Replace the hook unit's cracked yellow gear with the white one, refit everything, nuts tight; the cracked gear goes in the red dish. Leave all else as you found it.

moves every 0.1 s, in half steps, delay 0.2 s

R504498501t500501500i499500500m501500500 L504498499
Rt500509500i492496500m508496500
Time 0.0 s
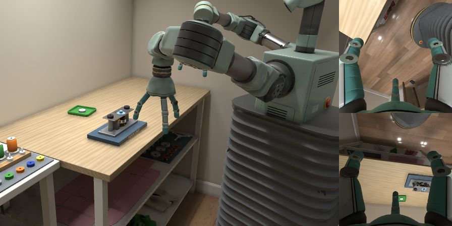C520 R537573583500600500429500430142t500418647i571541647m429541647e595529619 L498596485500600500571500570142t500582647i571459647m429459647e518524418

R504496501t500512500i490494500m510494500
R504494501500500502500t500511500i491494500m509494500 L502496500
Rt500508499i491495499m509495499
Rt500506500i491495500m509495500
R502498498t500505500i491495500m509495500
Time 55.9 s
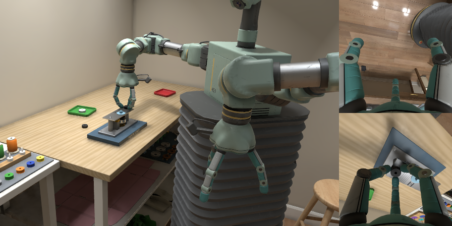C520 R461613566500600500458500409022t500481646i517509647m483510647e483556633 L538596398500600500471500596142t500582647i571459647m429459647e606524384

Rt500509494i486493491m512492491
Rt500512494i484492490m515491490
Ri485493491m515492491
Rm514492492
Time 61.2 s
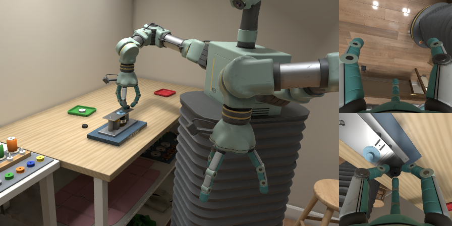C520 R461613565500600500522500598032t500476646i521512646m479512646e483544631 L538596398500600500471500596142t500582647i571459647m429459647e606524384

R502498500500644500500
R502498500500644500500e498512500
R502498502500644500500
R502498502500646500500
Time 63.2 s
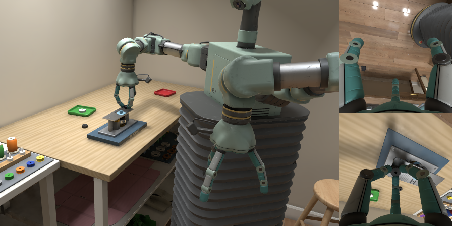C520 R461613566500600500451500413020t500482646i516509647m485509647e483556632 L538596398500600500471500596142t500582647i571459647m429459647e606524384

Rm512493493
hold
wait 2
R504496499500454500500
R504496499500408500500
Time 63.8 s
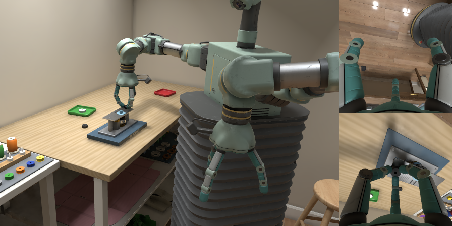C520 R461613565500600500451500413018t500482646i515509646m486508645e483556632 L538596398500600500471500596142t500582647i571459647m429459647e606524384

R504496501500370500500e499478496
R502496500500358500500t500509495i490492494m512496494
R502496500500356500500t500511495i489491493m514495493
R502496500500354500500
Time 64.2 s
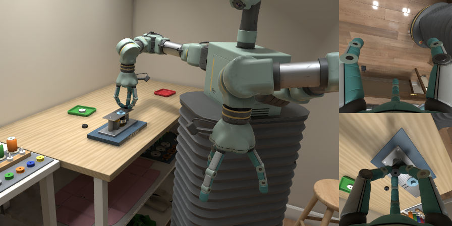C520 R461613565500600500499500400018t500483646i514510645m484507645e483555632 L538595398500600500471500596142t500582647i571459647m429459647e606524384

R502496500500354500500m514495493
R502496500500354500500i488490493
R502496500500356500500e499478496
R502496500500356500500
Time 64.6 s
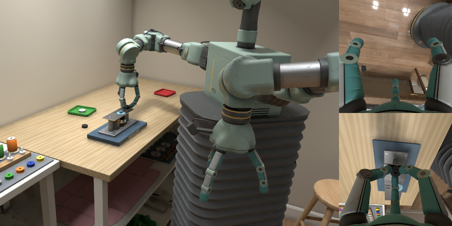C520 R461613565500600500574500433018t500483646i515509645m485507645e483551632 L538596398500600500471500596142t500582647i571459647m429459647e606524384

R502496500500356500500
R502496500500354500500
R502496502500354500500
R502496502500354500500
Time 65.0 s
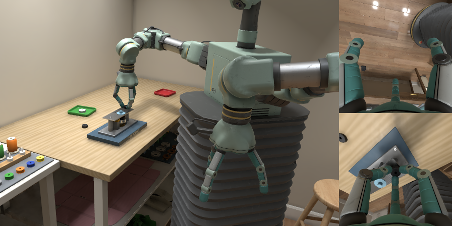C520 R461613565500600500600500509018t500483646i515509646m485508645e483548632 L538596398500600500471500596142t500582647i571459647m429459647e606524384

R502496502500356500500e499478494
R502496502500356500500
R502496502500356500500
R502496500500354500500
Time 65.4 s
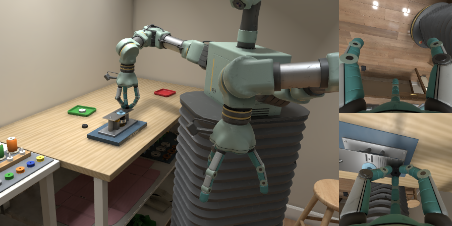C520 R461613565500600500559499580018t500483646i515509646m485508645e483546631 L538596398500600500471500596142t500582647i571459647m429459647e606524384

R502496500500354500500
R502496500500354500500
R502496502500354500500e501480496
R500496500500354500500t500510495i488489492m514496493
